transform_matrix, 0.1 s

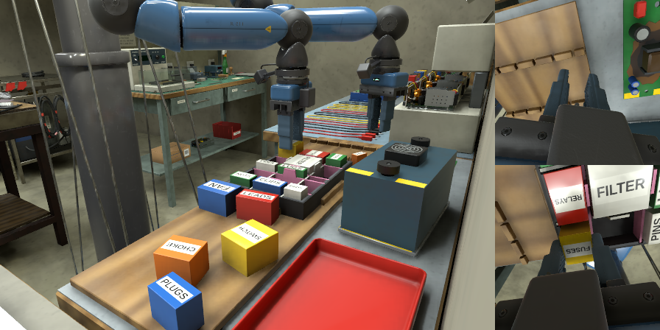R 391 91 75, 0 0 -100, -5 -100 0, 36. L 532 280 83, 0 0 -100, 89 -45 0, 23. Base. Camera 699 -567 281, -51 79 -34, 85 53 -3
right matrix: 0.999 -0.046 -0.002 0.391 -0.046 -0.999 0.000 0.091 -0.002 0.000 -1.000 0.075; gripper: 0.036
left matrix: 0.447 0.895 -0.002 0.532 0.895 -0.447 -0.003 0.280 -0.004 0.000 -1.000 0.083; gripper: 0.023
base: 0.000 0.000 0.000

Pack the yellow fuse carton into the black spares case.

right matrix: 0.999 -0.046 -0.001 0.392 -0.046 -0.999 0.001 0.091 -0.001 -0.001 -1.000 0.061; gripper: 0.034
left matrix: 0.447 0.895 -0.002 0.531 0.895 -0.447 -0.004 0.280 -0.004 0.000 -1.000 0.083
